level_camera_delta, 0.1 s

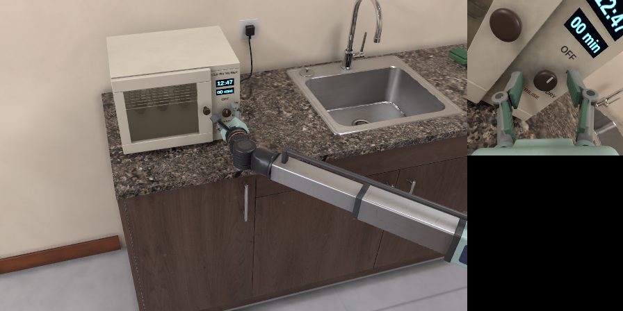R -24 877 1354, -24 0 97, 69 -71 17, 60. Base. Camera 1007, 0 61 79, 100 0 0

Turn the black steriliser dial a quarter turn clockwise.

R500500500500500500463 B500500500
